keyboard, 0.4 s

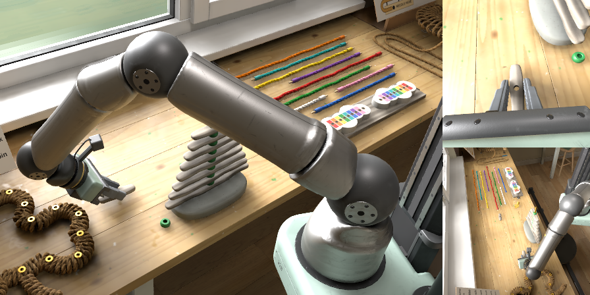R -184 829 800, 56 73 38, 57 0 -82, 24. Base. Camera 1617, 4 65 76, 100 -7 0

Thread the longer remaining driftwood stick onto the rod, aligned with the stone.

> d18 r60 w1 q1 x24
